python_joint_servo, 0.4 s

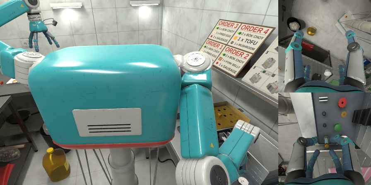R joints -67 -3 41 135 44 -86 77, -84 -456 124, 1 0 -100, -58 -82 -1, 42, tips 0 -27 123, 28 0 123, 0 27 123, -28 0 123. L joints 85 88 -54 99 -70 111 -54, 395 418 536, 0 0 -100, 0 -100 0, 126, tips 0 73 123, 73 0 123, 0 -73 123, -73 0 123. Torso joints 660. Base. Camera -473 -88 746, 86 0 -52, -2 -100 -2
right.servo_j([-1.162, -0.059, 0.717, 2.361, 0.763, -1.493, 1.352])
right.gripper.move(0.042)
right.move_thumb(0.000, -0.027, 0.123)
right.move_index(0.028, 0.000, 0.123)
right.move_middle(0.000, 0.027, 0.123)
right.move_ring(-0.028, 0.000, 0.123)
left.servo_j([1.477, 1.539, -0.942, 1.735, -1.227, 1.945, -0.942])
left.gripper.move(0.126)
left.move_thumb(0.000, 0.073, 0.123)
left.move_index(0.073, 0.000, 0.123)
left.move_middle(0.000, -0.073, 0.123)
left.move_ring(-0.073, 0.000, 0.123)
torso.move(0.660)
base.move(0.000, 0.000, 0.000)

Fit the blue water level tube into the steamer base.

right.servo_j([-1.152, -0.099, 0.780, 2.266, 0.786, -1.457, 1.279])
right.move_index(0.028, 0.000, 0.124)
right.move_middle(0.000, 0.028, 0.123)
